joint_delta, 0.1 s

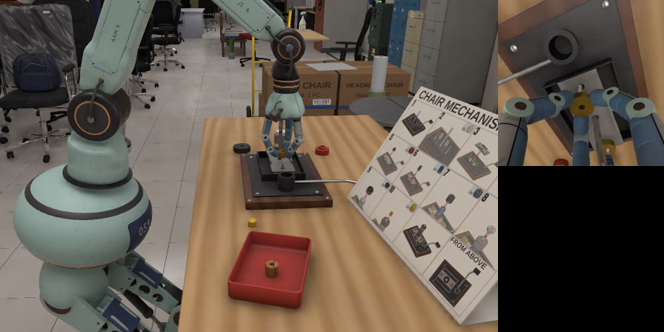R joints -8 7 113 -1 50 -130, 395 61 937, 0 1 -100, -76 65 1, 21, tips 0 -18 146, 17 10 147, -16 9 146. Torso joints 194. Base. Camera 454 -907 1304, -14 91 -39, 99 15 0

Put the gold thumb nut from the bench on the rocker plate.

R502500500501499498485t500512494i483490490m517493491
